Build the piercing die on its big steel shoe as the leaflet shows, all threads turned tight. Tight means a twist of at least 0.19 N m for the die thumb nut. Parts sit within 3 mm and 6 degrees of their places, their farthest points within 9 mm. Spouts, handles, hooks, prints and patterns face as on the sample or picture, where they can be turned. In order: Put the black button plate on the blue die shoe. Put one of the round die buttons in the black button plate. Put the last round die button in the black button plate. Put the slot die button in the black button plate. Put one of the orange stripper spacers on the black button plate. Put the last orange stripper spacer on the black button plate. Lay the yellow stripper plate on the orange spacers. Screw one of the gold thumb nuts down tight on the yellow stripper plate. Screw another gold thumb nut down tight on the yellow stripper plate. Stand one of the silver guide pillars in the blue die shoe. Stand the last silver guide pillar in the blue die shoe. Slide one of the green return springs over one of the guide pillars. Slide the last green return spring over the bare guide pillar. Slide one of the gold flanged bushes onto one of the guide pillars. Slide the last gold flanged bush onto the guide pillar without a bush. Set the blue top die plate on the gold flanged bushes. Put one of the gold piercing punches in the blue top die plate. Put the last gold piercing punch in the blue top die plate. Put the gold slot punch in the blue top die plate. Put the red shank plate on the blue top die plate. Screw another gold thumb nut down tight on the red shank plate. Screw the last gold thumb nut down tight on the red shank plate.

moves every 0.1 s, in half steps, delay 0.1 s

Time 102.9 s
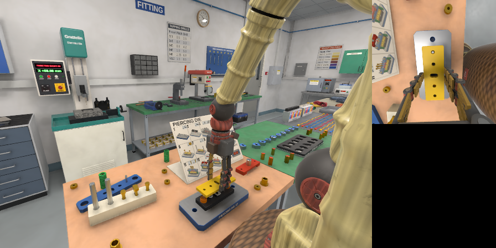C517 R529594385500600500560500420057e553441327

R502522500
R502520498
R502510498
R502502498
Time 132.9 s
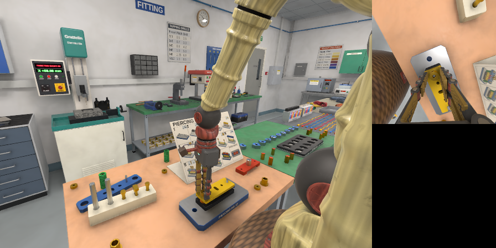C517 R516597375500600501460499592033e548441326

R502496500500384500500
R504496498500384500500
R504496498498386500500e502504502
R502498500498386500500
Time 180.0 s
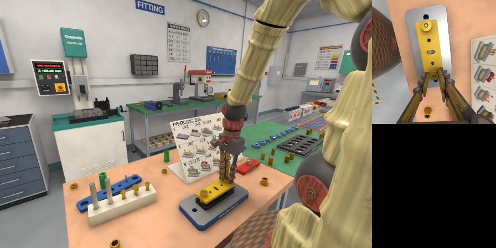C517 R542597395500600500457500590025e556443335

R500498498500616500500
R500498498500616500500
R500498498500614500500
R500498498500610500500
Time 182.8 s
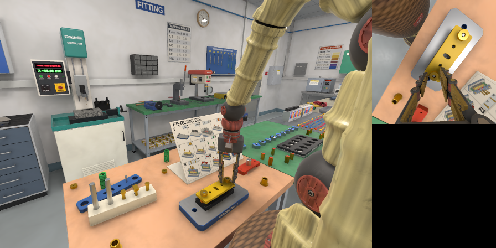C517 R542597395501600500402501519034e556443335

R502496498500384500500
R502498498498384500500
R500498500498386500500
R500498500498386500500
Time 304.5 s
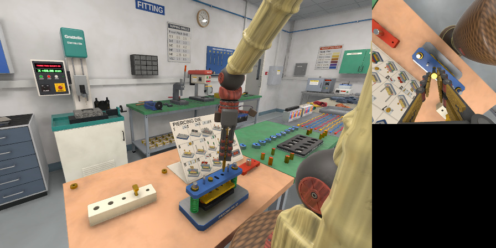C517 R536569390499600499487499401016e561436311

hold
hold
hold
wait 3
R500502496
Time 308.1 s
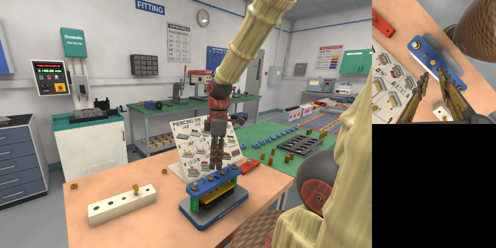C517 R524576390500600499495499400028e557438319

R390510498500472502500
R390512496500472502500
R389512494500472502500
R391512492500470502500
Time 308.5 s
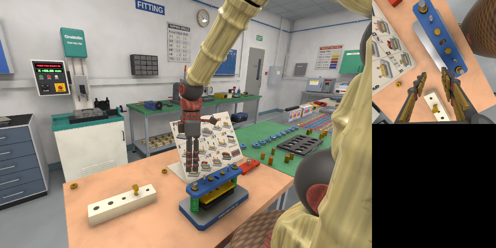C517 R501579389501600500515500401047e548439325

R391510490500470504500
R391510490500470504500
R391512490500472502500
R391514488500472502500
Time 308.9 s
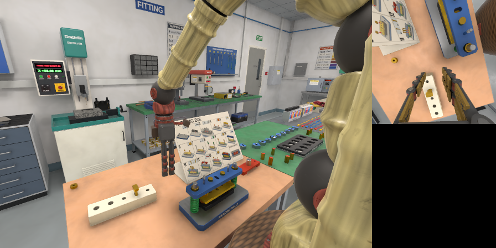C517 R478581387501600500535500406047e536443331

R393518488500474504500
R401520488500478504500
R423524490500486502500
R448524495
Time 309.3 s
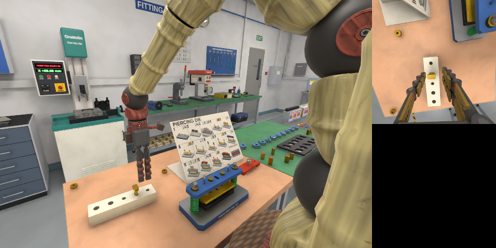C517 R456586384501600500551500414047e523449335

R476520497
R494514498
R504508500
R504504500
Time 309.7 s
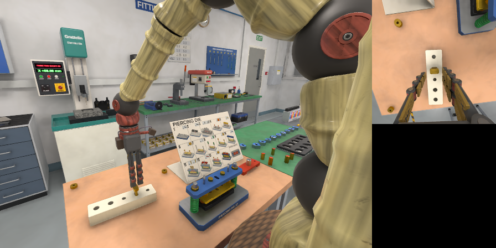C517 R450590384501600500552500414047e516453337

hold
hold
hold
hold
R504512498
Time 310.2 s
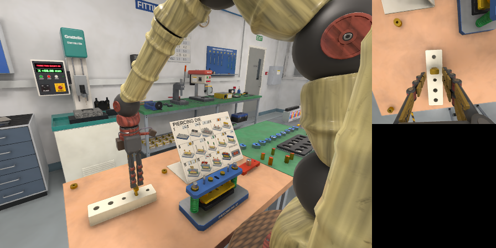C517 R450591384500600500552500414047e516453338

R502528496500500502500
R502534496
R500526498
R502516498
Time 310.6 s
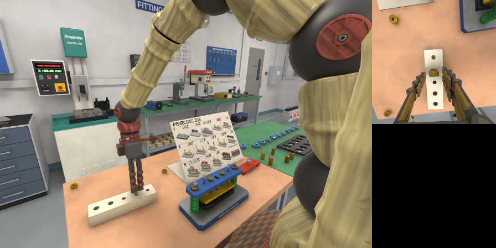C517 R450597383500600500552500414047e514455339

R502510498
hold
hold
R504496500500500500460
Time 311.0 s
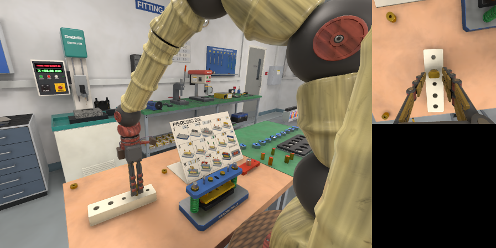C517 R450599383500600500552500414047e513457340

R504496500500500500460
R504496500500500500460
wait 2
R502498498500500500460
R502498498500500500464
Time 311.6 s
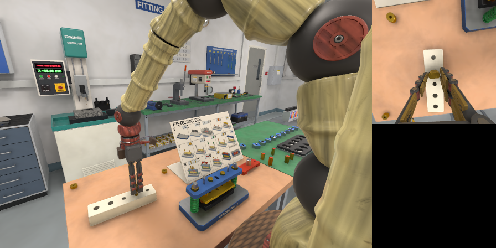C517 R450599383500600500552500414031e513456340

hold
hold
hold
hold
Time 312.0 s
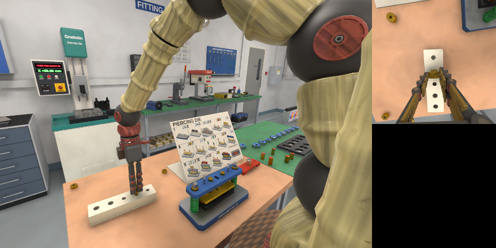C517 R450599383500600500552500414030e513457340

hold
R502478500
R504460500
R502442500
R508438502
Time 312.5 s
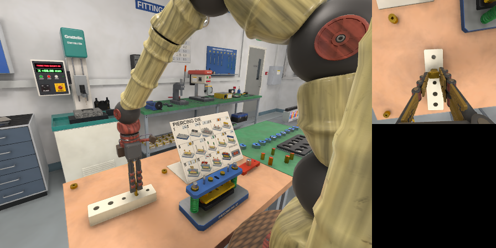C517 R450596383500600500552500414030e514455339

R531438510
R561444518498498500500
R588452527
R602460530500496500500
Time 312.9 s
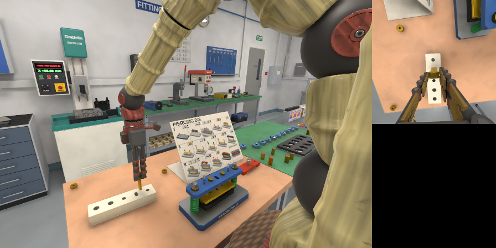C517 R456584385499600500552500415030e523449335

R608468528502496500500
R608470524502496498500
R609470516502494498500
R611470510
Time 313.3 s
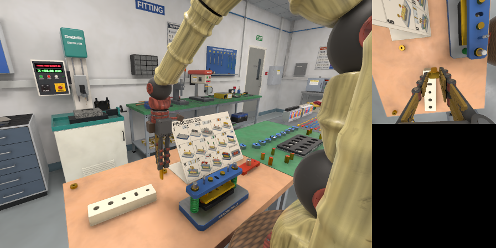C517 R478577392498600500554501416030e537443332

R612470497500496498500
R612470489500494498500
R609472480
R609472472502496498500
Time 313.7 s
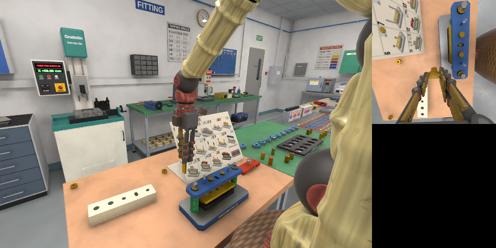C517 R500571392498600500558502418030e550438324

R606476468500496498500
R600480468500496498500
R579496475
R553510483
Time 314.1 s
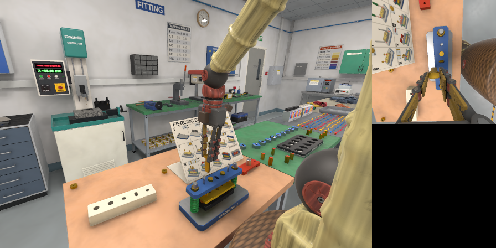C517 R522567387497600501560502420030e560436310

R526516492
R508512500
hold
hold
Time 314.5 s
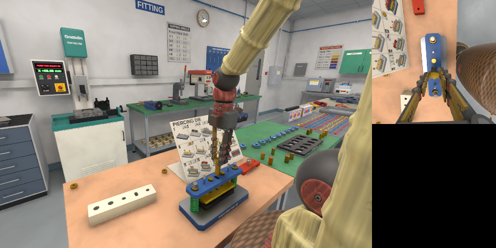C517 R529570385498600501560502420030e561436308

R504496496
hold
hold
hold
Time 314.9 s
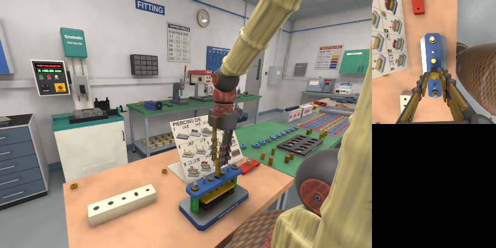C517 R529570385498600501560502420030e561436308

hold
hold
hold
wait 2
R502502498
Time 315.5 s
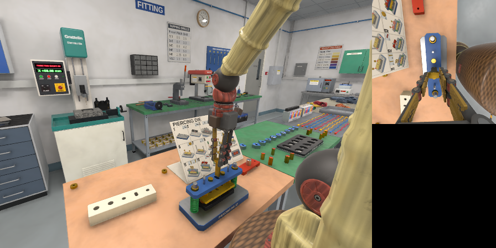C517 R529570385498600501560502420030e561436308

R500506496
R500510496
R500510498
R502520498
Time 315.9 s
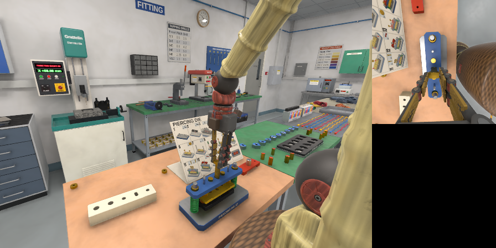C517 R529572384499600501560502420030e561436309

R504530498
R504536498
R502538498
R502536498500498498500
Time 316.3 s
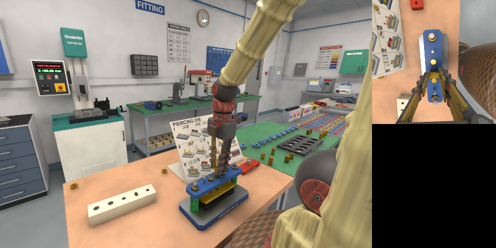C517 R529579384498600501560502420030e559437313

R502532498
R504522498
R504514498
R504506498
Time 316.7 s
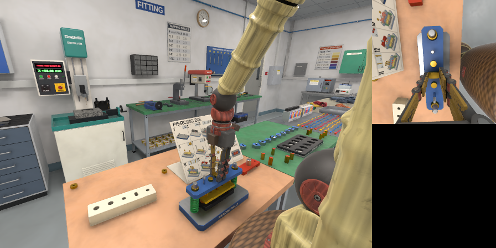C517 R528586384499600501561502421030e557439318

R502504498
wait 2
R504502498
R504500500500500500511
hold
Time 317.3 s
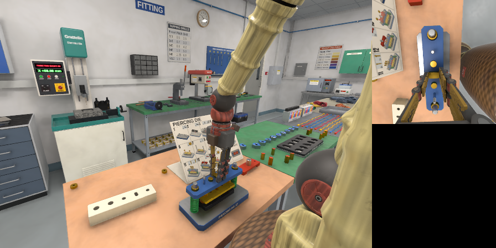C517 R528586384499600501561501421030e557439319

hold
hold
hold
hold
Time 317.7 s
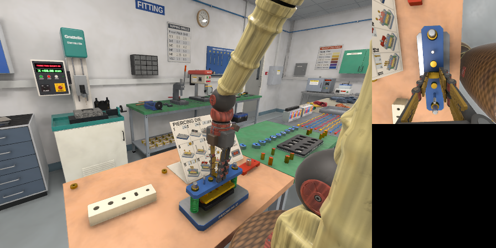C517 R528586385499600501561501421031e557439320

hold
hold
R504498498
R504482498
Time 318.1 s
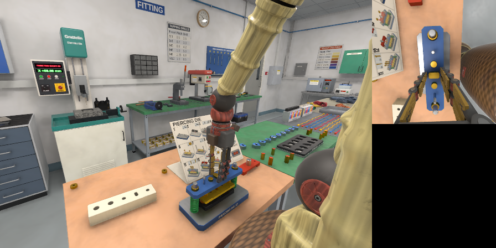C517 R528586385499600501561501421040e557439319

R510464503
R535454518
R562460536500500502527
R581482547500500500500
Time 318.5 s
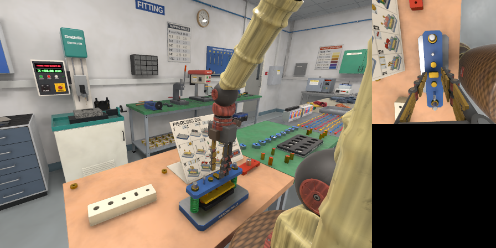C517 R531580386499600501561501421041e559438316

R589504553
R589518557500498498500
R589522557
R584522561
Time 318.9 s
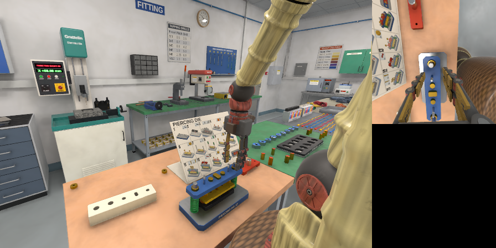C517 R548580397498600500561501421054e561438322

R580522565
R574524570
R569526576500498498500
R561526581
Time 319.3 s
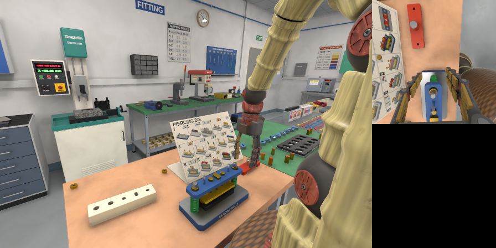C517 R565585411498600500562501421068e564442337

R555524585
R549524587502498496500
R545524590
R543526586
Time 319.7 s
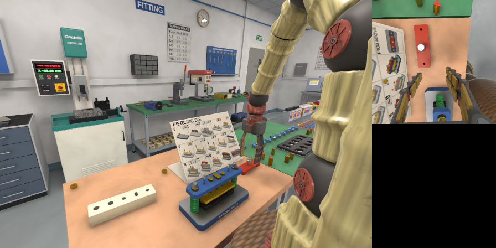C517 R577591429499600499563500422068e569450354

R539530580
R527530558
R516528535
R505520514
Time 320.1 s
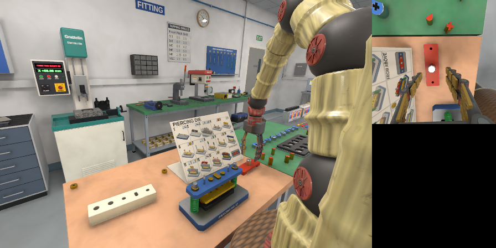C517 R584597446499600499563499422068e573458368

R500512502
R498506498
R500502498
R500500498
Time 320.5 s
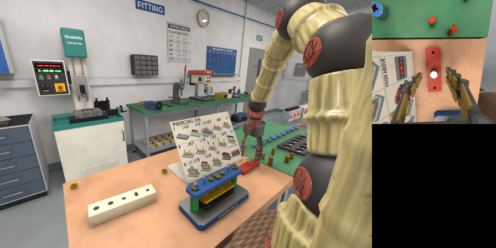C517 R585601448500600500563500422068e574461371

hold
R498498498
hold
hold
hold
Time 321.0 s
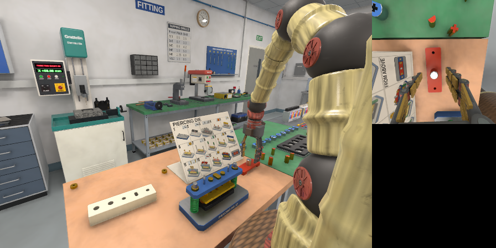C517 R585602448500600500563500422068e574461371

hold
hold
R498496496
hold
R498496496
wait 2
R496516494
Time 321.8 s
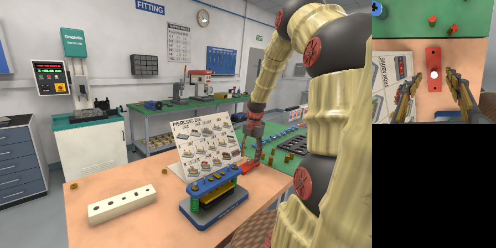C517 R585602448500600500563500422068e574461371

R494534492
R494544492500498500500
R498540498
R500530496
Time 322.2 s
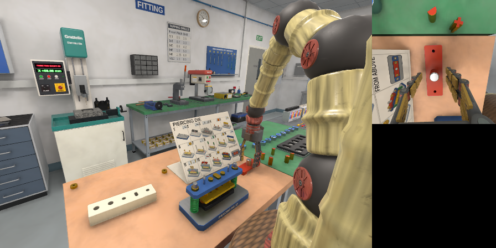C517 R584609447500600499564500423068e574464374

R500514498
R500502496
hold
R500496498500500500460
